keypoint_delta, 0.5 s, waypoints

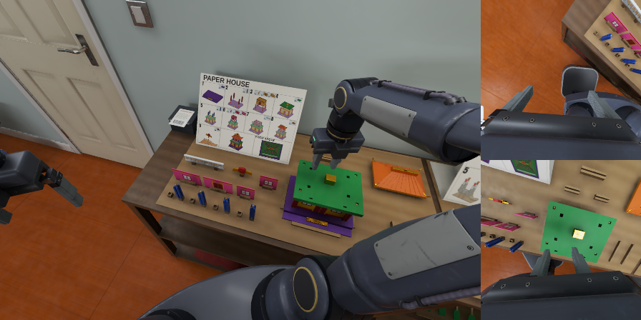R 235 478 372, 0 100 0, 100 0 4, 42. L -367 364 182, 0 100 0, 96 0 29, 110. Base. Camera 726, 0 78 63, 100 0 0

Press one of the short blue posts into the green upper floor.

R404531473512499464488499533 L500500500500500500500500500
